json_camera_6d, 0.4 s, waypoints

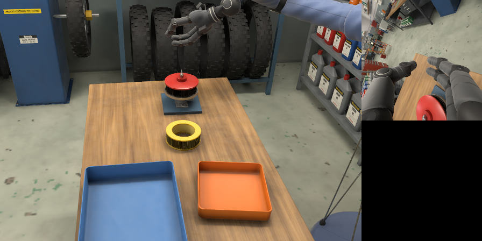R -31 -341 1523, -83 33 45, 56 36 75, 24, tips 0 -24 177, 15 23 178, -15 22 178. Camera 805, 3 -82 -56
{"arm": {"position": [-0.031, -0.341, 1.523], "rotation": [-0.087, -0.872, 0.483, 0.556, 0.359, 0.749], "gripper": 0.024, "thumb": [0.000, -0.024, 0.177], "index": [0.015, 0.023, 0.178], "middle": [-0.015, 0.022, 0.178]}}

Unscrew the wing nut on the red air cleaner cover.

{"arm": {"position": [-0.028, -0.297, 1.468], "rotation": [-0.143, -0.634, 0.760, 0.778, 0.402, 0.483], "gripper": 0.024, "thumb": [0.000, -0.024, 0.177], "index": [0.015, 0.023, 0.178], "middle": [-0.015, 0.022, 0.178]}}
